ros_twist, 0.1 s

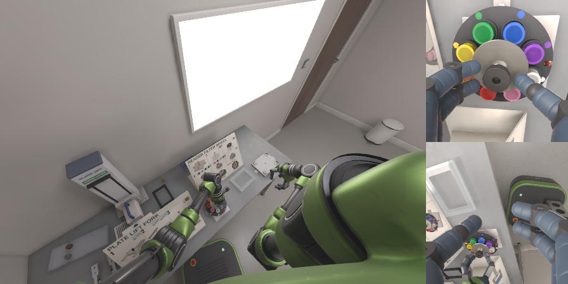R 317 -466 1072, 7 14 -99, -98 -18 -9, 32, tips 0 -25 146, 12 24 146, -12 24 146. L 374 -139 890, 11 3 -99, -97 -22 -11, 35, tips 0 27 146, 12 -25 147, -12 -26 147. Base. Camera 106 -27 1823, 61 -21 -77, -32 -95 0

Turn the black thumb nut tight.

right_twist: {linear: {x: 0.000, y: 0.000, z: 0.000}, angular: {x: 0.00, y: 0.00, z: 0.00}}
right_gripper: {position: 0.032}
right_thumb: {thumb_x: 0.000, thumb_y: 0.000, thumb_z: 0.000}
right_index: {index_x: 0.000, index_y: 0.000, index_z: 0.000}
right_middle: {middle_x: 0.000, middle_y: 0.000, middle_z: 0.000}
left_twist: {linear: {x: 0.004, y: -0.004, z: 0.000}, angular: {x: 0.00, y: 0.02, z: 2.07}}
left_gripper: {position: 0.036}
left_thumb: {thumb_x: 0.000, thumb_y: 0.000, thumb_z: 0.000}
left_index: {index_x: 0.000, index_y: 0.000, index_z: 0.000}
left_middle: {middle_x: 0.000, middle_y: 0.000, middle_z: 0.000}
cmd_vel: {linear: {x: 0.000, y: 0.000}, angular: {z: 0.00}}
